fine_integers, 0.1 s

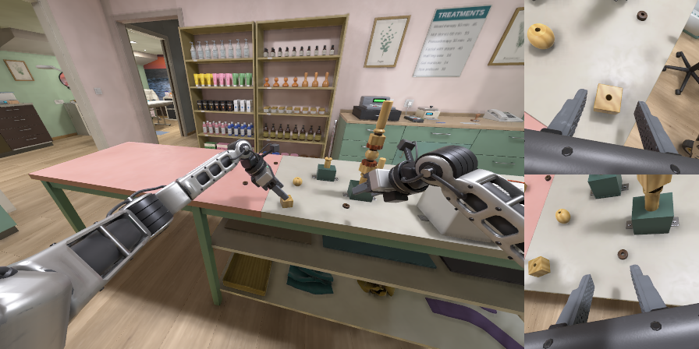R 633 -72 124, 60 36 -71, 43 -90 -10, 47. L 628 177 65, 35 -57 -75, -86 -52 0, 61. Base. Head 23 28. Camera 124 36 401, 81 35 -46, 39 -92 0
63253,-7163,12364,-26360,-5361,-10389,4700,62801,17652,6530,23055,-13018,8824,6100,0,0,0,4056,4822

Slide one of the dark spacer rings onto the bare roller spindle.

67214,-5931,8595,-27750,-4333,-10718,4700,62798,17692,6544,23054,-13008,8836,6100,1,0,0,4057,4823
